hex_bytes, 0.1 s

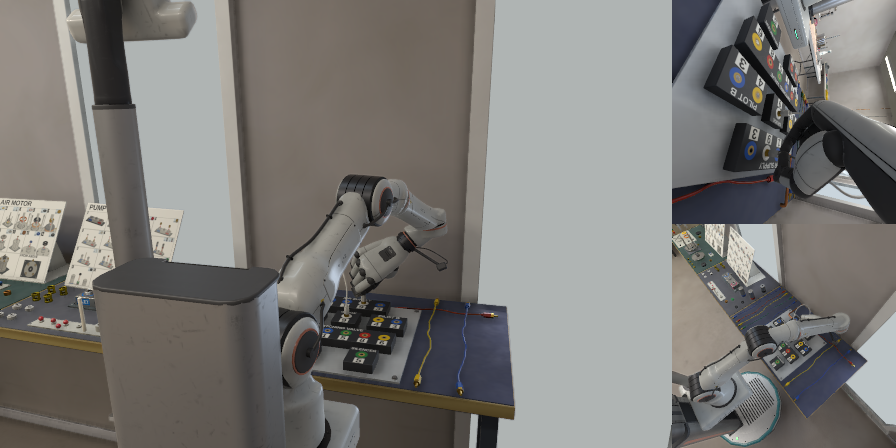R 61 566 1331, -43 77 47, -72 1 -69, 0, tips 25 56 153, 27 73 155, 10 62 91, -14 58 81, -31 58 74. Base. Camera 1477, -1 26 97, 100 2 0

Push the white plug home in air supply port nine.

800800800800800800FF1800800800800800800800800800800800800800800800800800800
